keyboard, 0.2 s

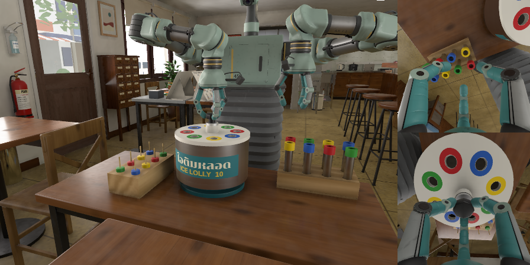R 44 164 855, 0 100 0, -74 0 -67, 34, tips 0 -24 145, 21 12 145, -23 14 145. L 308 120 824, 0 100 0, -97 0 25, 56, tips 0 36 146, 31 -18 147, -31 -18 146. Base. Camera 1129, 0 25 97, 100 1 0

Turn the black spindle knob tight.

R> e24 x15
